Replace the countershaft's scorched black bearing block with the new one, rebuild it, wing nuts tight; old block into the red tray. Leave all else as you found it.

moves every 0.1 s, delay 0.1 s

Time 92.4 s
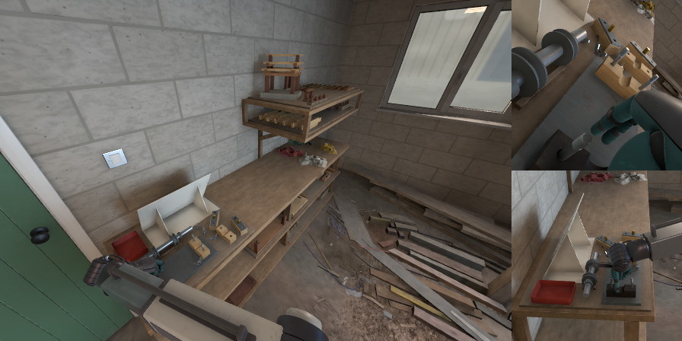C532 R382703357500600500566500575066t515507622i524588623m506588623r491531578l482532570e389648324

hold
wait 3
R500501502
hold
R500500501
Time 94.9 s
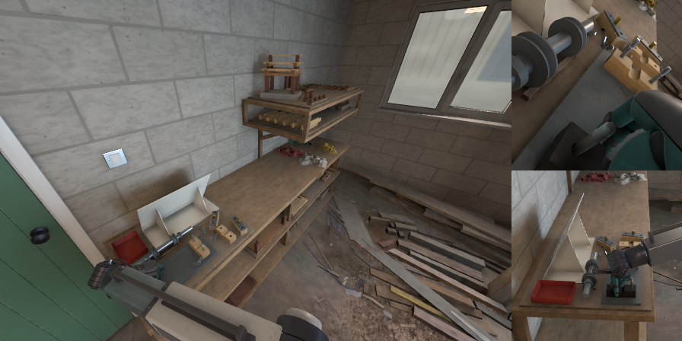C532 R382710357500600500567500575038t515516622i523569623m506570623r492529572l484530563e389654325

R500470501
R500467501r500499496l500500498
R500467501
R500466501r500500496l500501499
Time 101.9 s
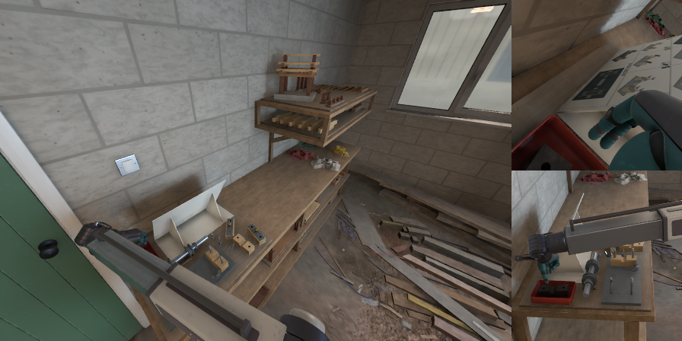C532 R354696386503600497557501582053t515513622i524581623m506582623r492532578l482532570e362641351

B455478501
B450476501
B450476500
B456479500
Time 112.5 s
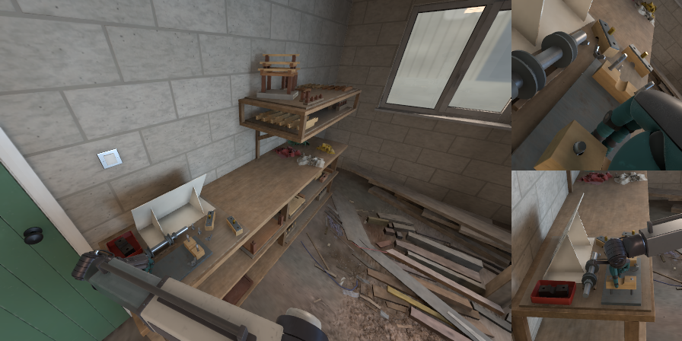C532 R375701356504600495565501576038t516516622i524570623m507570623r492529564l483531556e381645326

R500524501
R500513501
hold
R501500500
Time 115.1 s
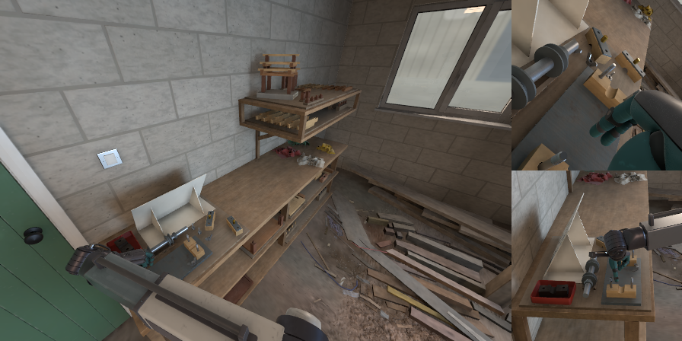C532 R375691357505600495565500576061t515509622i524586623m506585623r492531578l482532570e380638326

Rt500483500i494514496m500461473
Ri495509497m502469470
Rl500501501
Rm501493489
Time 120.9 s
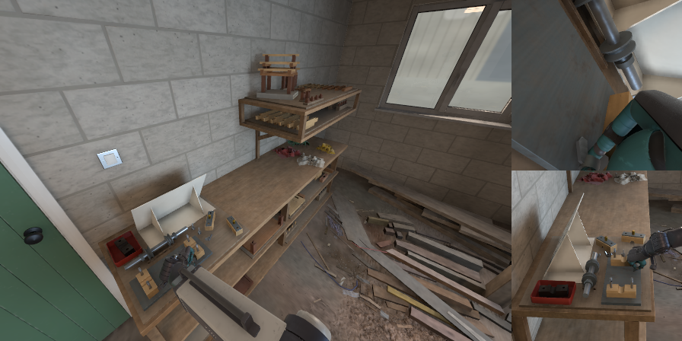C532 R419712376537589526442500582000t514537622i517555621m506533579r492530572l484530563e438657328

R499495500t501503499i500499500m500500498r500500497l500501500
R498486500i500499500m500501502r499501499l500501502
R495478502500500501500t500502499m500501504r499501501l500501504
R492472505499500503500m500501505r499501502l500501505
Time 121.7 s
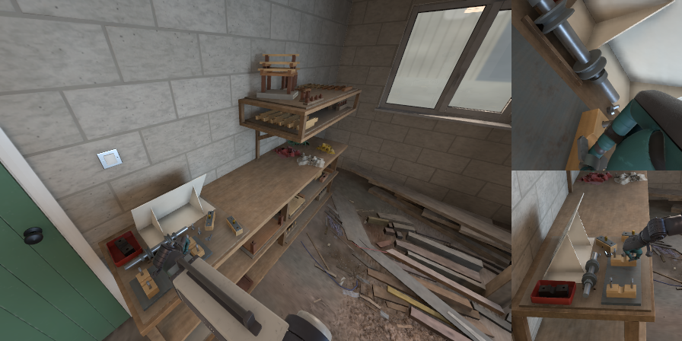C532 R414696379532592522443500582000t515536622i516557621m506534582r492530575l483532566e435644332

R520480540494503510500t501504498i500497499l500500501
R531492541494502509500t501507497i501493498m500500499r500500498l501500500
R537504538495501508500t501512495i502488496m500499496r500499496l501499497
R540512534496500507500t501515494i502486495l501499496
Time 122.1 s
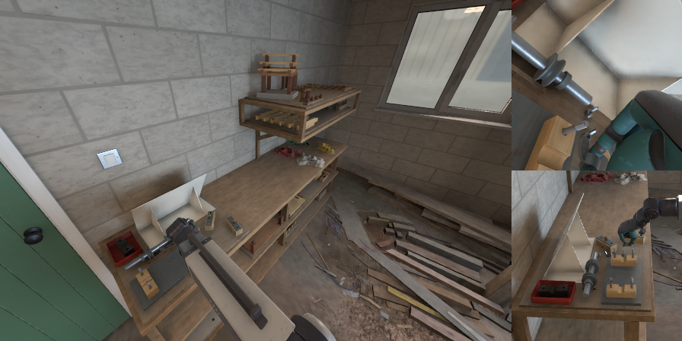C532 R419687393520597512447501585000t516538621i517557621m506535583r492530575l482532567e444635348

R542517530497500506500m500499496r500499496
R542521527497499505500t502514495i502487496m500499496r500499496l501500496
R540523525497499505500m500499496r500499496l501500496
R535525522497499505500m500499496r500499496
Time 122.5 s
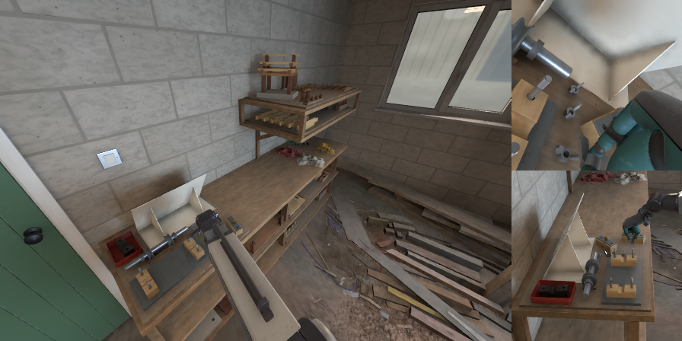C532 R436694405511599506446500584000t515539621i517556621m506534578r492529571l483531562e461640360

R527527517497499505500t503511496i502491497m500499496r500499496l501500497
R519530512497499504500t503509497i501495499m501499496r500500496
R513529508497500504500t502507498i500498500m500500497
R509525506498500503500t501505498i499499499m500501501r500501499l500500502
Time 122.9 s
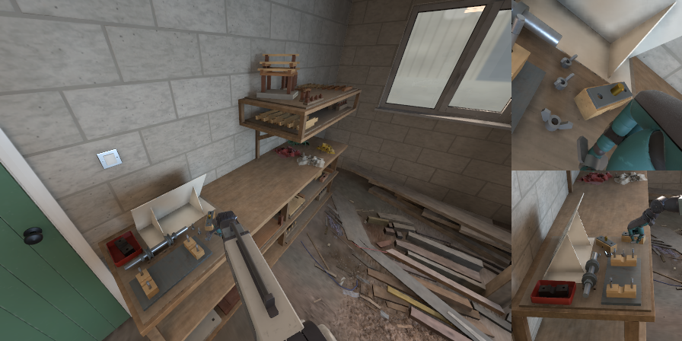C532 R447705412504600502445500583000t515538622i517555621m507532573r492528566l484531558e473649368

R505518504499500502500t501504499i500499500m500501504r500501501l500500504
R502509502t501503499i500499500m500501506r499501503l500500506
Rt500502499m500501506r499501504l500501506
Ri500499500m500501505r499501504l500501506
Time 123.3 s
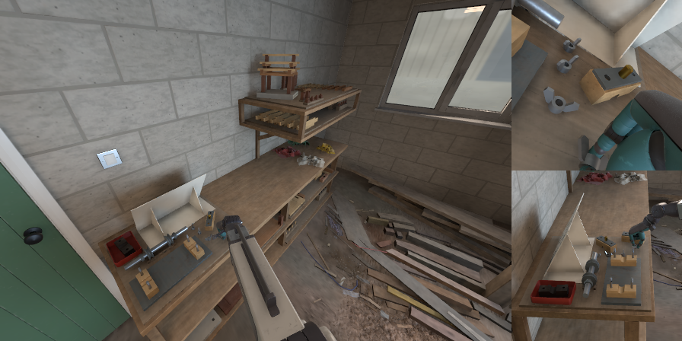C532 R450713414500600500445500583000t516537622i517557621m507533575r492529568l483531560e476656371

Rm500501504r500501503l500501505
Rt500502500m500501504r500501502
Rr500500501l500501503
R499500500t500502499
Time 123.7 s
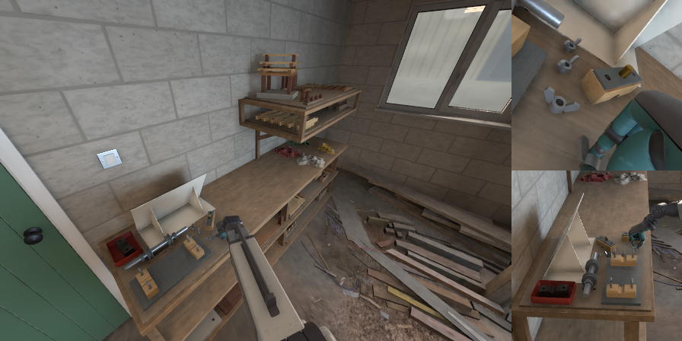C532 R450713414500600500445500583000t515537622i516557621m507534581r492530574l482531565e476656370

hold
Rt500502499i500499500
Rm500500501
Rt500504499i500498499
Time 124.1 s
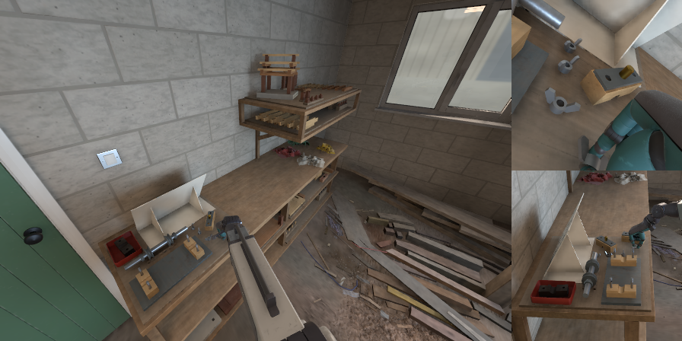C532 R450713414500600500445500583000t515537622i516557621m507535583r491530575l482532567e476655370

Rt501505498i501497499m500500499r500500498l501500500
R500504501t501507498i501495499m500499497r500499497l501499499
R500508501t501511496i501490497m500499496r500499496l501499497
R500508501t502514494i502486495m500499496r500499496l501500496
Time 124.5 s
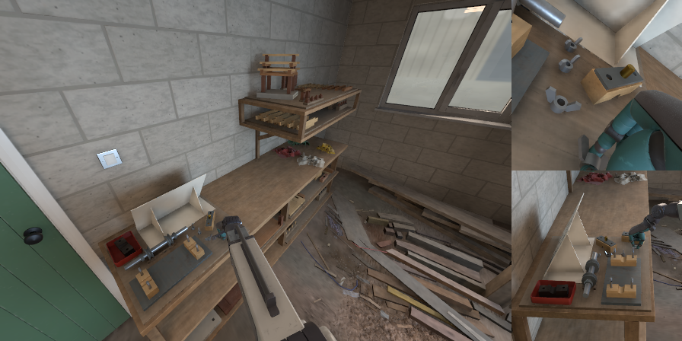C532 R450714414500600500445500583000t515538621i517557621m507534581r492530574l482531566e476656370

R499506501m500499496r500499496l501500496
Ri502488496m500499496r500499496l501500496
Ri502488496m500499496r500499496l501500496
R500500500m500499496r500499496
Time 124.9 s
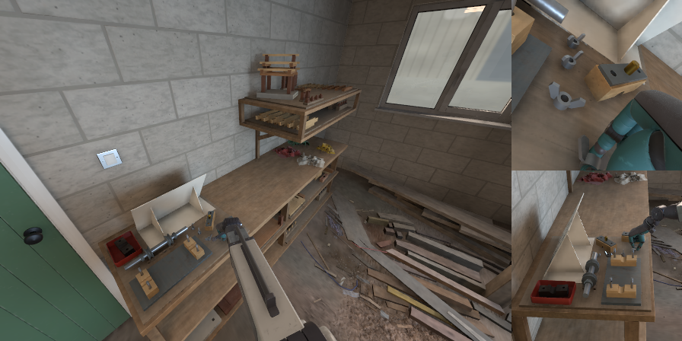C532 R449716414500600500445500583000t515539621i517556621m507533576r492529569l483531560e476658371

Rt502514495i502487496m500499496r500500496l501500498
Rt501510496i501490497r500500498l500500499
Rt500504499i500497499m500500501r500500501l500500501
R500499501t500500499i500501500m500501503
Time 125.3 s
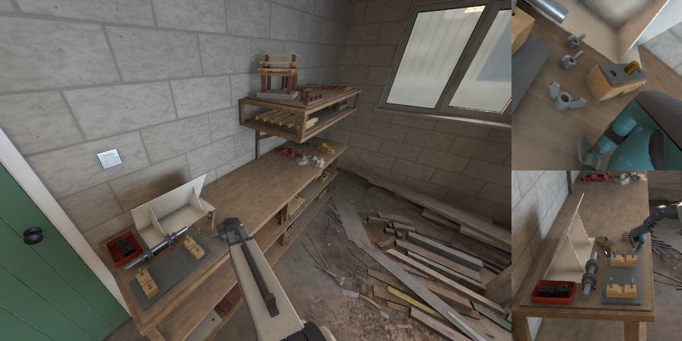C532 R449716414500600500445500583000t515538622i517555621m507532572r492528566l483531557e476658370

Ri500502500
Rt501500499
Rt501500500i500501500
R500499500t500498500i499503500
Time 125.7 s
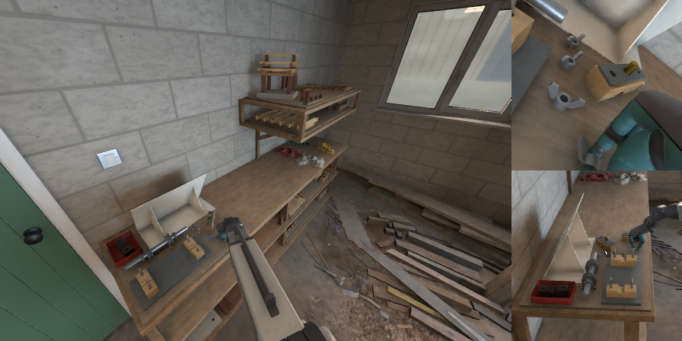C532 R449715414500600500445500583000t515536621i517558621m507533575r492528567l483531559e476658371

R500493500t500493500i499508501m500501504r500501503l500500503
R500487501t500488500i499511501m500502507r500502505l500500506
R500480501t500487500i499512501m500501503r499501506l499501506
R500475500t500489501i500510501m500501503r499502506l499501505
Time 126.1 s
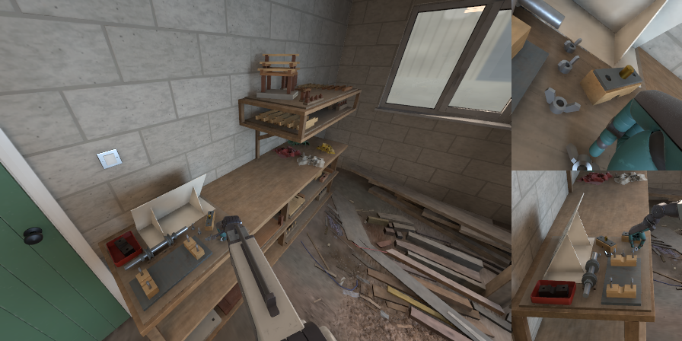C532 R450712414500600500445500583008t515528621i516567622m507534580r492529571l483531563e476656370

R500473500m500501503r500501503l500501504
R500475501i500504500r500501503l500501505
R500485501m499501503r500501502l500501504
Rm499501503
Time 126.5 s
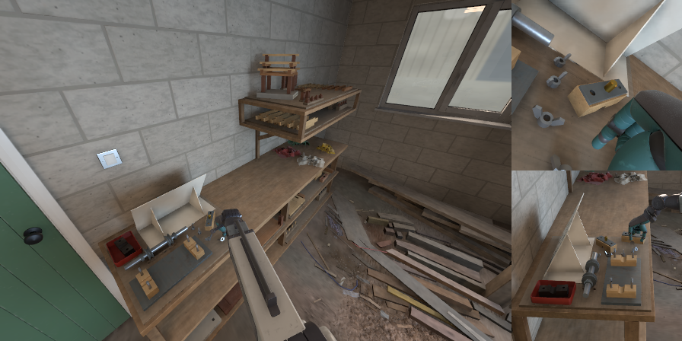C532 R450701414500600500445500583021t515519622i516575623m507535583r492531577l482532568e476647370

Rr500500501
R499500501m500500502
Rl500500501
Rt500497500i500504500m500502504
Rt499489501i501513499m499514520
Rt500479501i504521498m498534533
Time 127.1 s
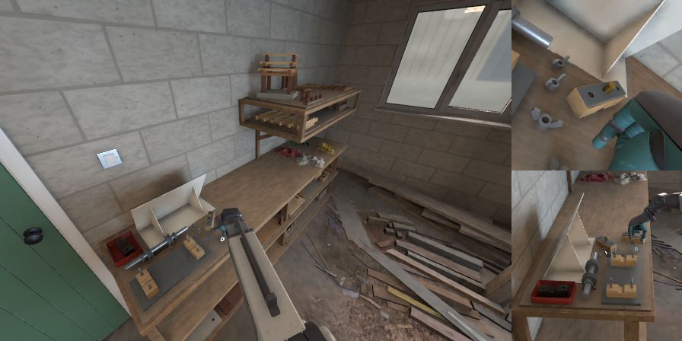C532 R449701414500600500445500583023t515519622i515576623m506536587r491531579l482532570e476646370

Rt500476500i507523497m499553531
Rt500481499m501554517
Ri504508498m502536504
Rt500496499m502518499
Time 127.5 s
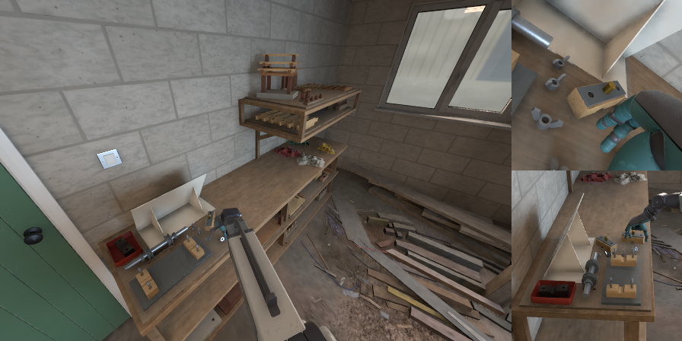C532 R449701414500600500445500583085t515494623i522601620m505587624r491531579l482532570e476646370

Ri501501500
R498500500t500502500i501498501m500499500
R489497499500499500500t500505500i500495502m500494500
R478494497500498500500t500508500i500492502m500491500
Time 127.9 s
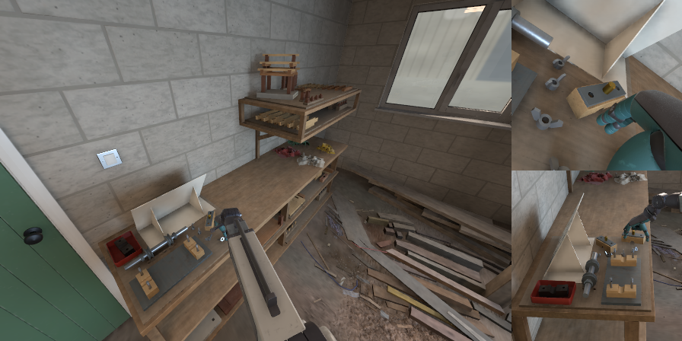C532 R449701413500600500445500583093t515490622i524603619m507604623r491531579l482532570e476646370

R465491494500496499500t500510500i500491503m500490500
R456489492500495499500t500511500i500491502m500489500
R451487491501495500500t500511500i500493502m500489500
R450487491501496500500t500511500i500492501m500491500
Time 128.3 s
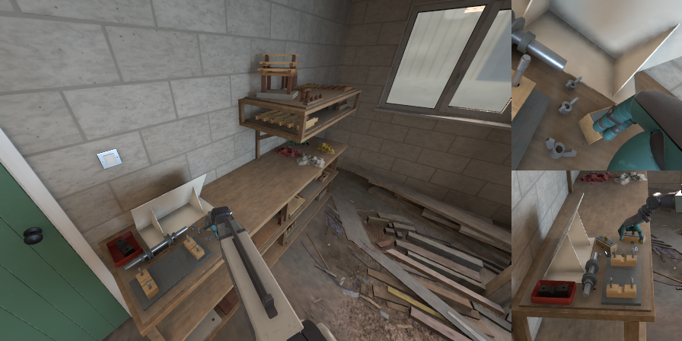C532 R436697411501600500441501581076t515501622i524593622m506592623r491531579l482532570e466643369

R448486490500495500500i500493501m500496500
R449487490500495500500t500499500i500495500m500497500
R449487491501495500500t500498500
R449490491501496500500t500500499
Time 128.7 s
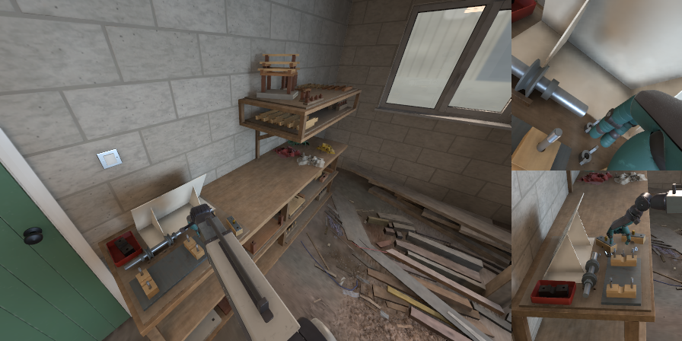C532 R415692407502600501436500577058t515511622i523584623m506584623r491531579l482532570e449638367

R450499491500495500500t500501500i500501500m500499500
R450508491500495500500t500507499i500498500m500496499r500500498l501500499
R450514491500495500500t500502500i500499500m500500499r500500499l501500501
R451516491501495500500t500504500i500497500m500498500r500500499l501500500
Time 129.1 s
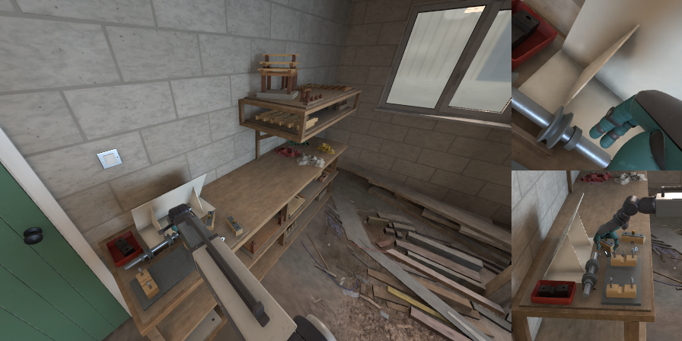C532 R394691403503600502431501572056t515511622i523584623m506582623r491531578l482532570e431637366

R454519492501495500500t500498500i500501500m500502500l500500501
R458521493501495500500
R468519495500496500500t500498500m500502500
R480516497
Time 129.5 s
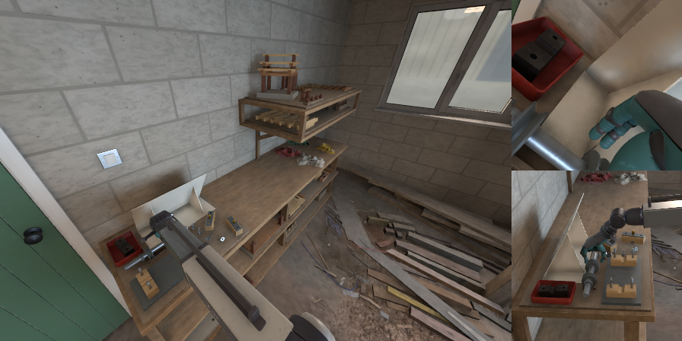C532 R375698399504600504426501567055t515513622i523583623m506582623r491531578l482532570e414644365

R490509498500499501500
hold
hold
hold
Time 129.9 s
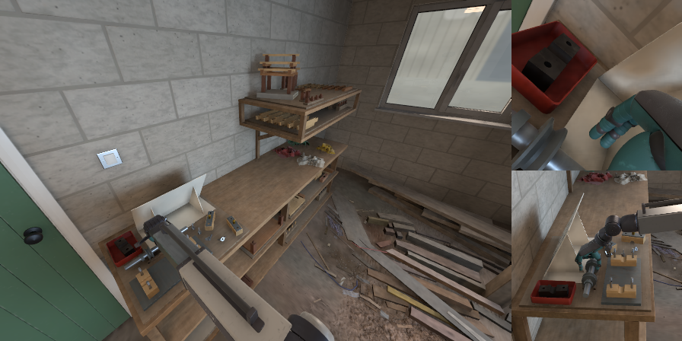C532 R369703398504600504424500565056t515512622i523583623m506583623r491531578l482532570e409648365

hold
hold
R501500501
R502500502
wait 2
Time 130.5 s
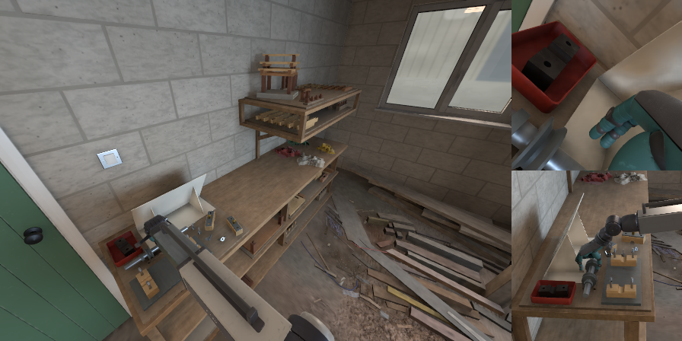C532 R369703398504600504424500565056t515512622i523583623m506583623r491531578l482532570e409648365

hold
R501510500t500503500i500497500m500497500
R501520500t500506500i500494500m500493500
R501525500t500509500i500491500m500490500
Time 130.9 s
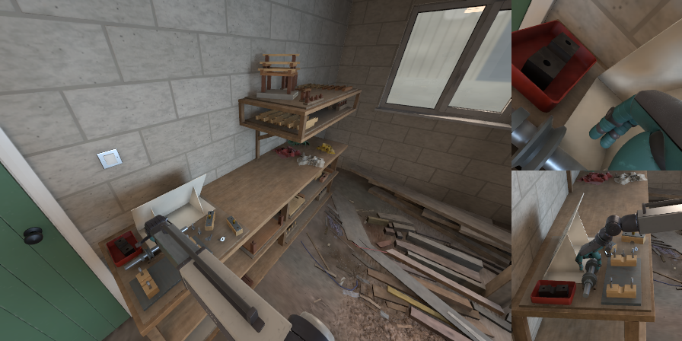C532 R369704398504600504424500565055t515512622i523583623m506583623r491531578l482532570e409649365

R501522501500501500500t500510500i500490500m500489500
R501513501i500489500m500489500
Rt500505500i500489500m500489500
Rt500504500i500489499m500489500
